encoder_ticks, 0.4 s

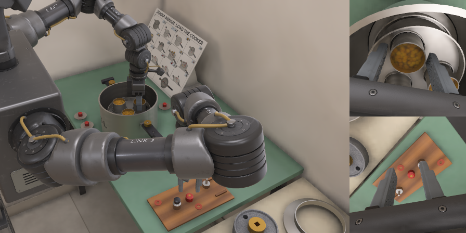R joints 115 46 -117 134 -72 7 116, 400 -300 197, 0 0 -100, -85 53 0, 35. L joints 101 28 -119 104 -64 4 -44, 510 222 110, 0 0 -100, -49 -87 0, 60. Torso joints 747. Base. Camera -13 -851 988, 42 66 -62, 85 -52 3
3356,2577,719,3571,1223,2123,3371,35,3200,2366,688,3235,1319,2092,1544,60,747,0,0,2048

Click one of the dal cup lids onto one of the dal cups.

3356,2577,719,3572,1223,2122,3371,35,3243,2370,707,3242,1290,2134,1549,60,747,0,0,2048
